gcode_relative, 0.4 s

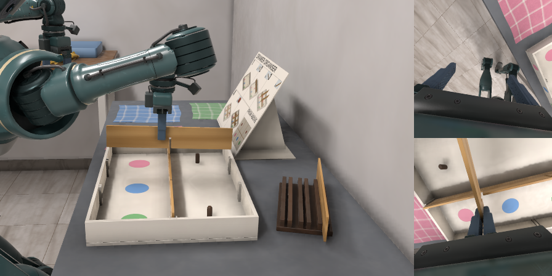R 397 -190 923, -2 3 -100, -66 -75 0, 4. L 345 234 1025, 0 0 -100, 0 -100 0, 110. Base. Camera -395 -1098 1321, 69 65 -32, 69 -72 2

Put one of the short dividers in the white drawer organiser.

T1 G91 G1 X-3.5 Y1.0 Z-17.8 A0.0 B0.0 C0.2 S0.0
